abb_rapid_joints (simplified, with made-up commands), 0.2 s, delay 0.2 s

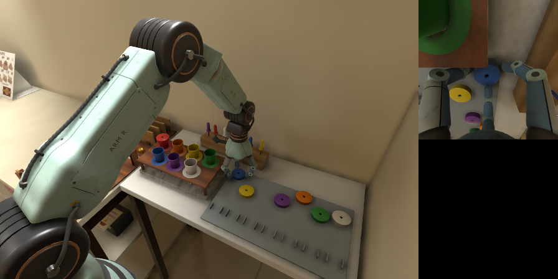R joints -2 44 89 -1 39 21, 537 14 27, -1 -1 -100, 95 -32 0, 55, tips 0 -35 147, 31 18 147, -31 18 147. Torso joints 275. Base. Camera 11 -340 644, 59 55 -60, 65 -76 -5
MoveAbsJ [-1.6,43.8,89.2,-1.1,39.4,21.4], v10, fine, tool0;
g_MoveTo 54.9;
Set_thumb [0.0,-34.8,146.8];
Set_index [31.1,18.2,146.6];
Set_middle [-30.7,17.9,146.7];
Set_torso [274.8];
Set_base [0.0,0.0,0.0];

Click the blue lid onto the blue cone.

MoveAbsJ [-1.7,44.4,89.2,-1.1,38.7,21.4], v20, fine, tool0;
g_MoveTo 44.2;
Set_thumb [0.0,-28.0,145.4];
Set_index [22.7,13.3,144.8];
Set_middle [-23.9,13.9,144.4];
Set_base [0.0,-0.1,0.0];
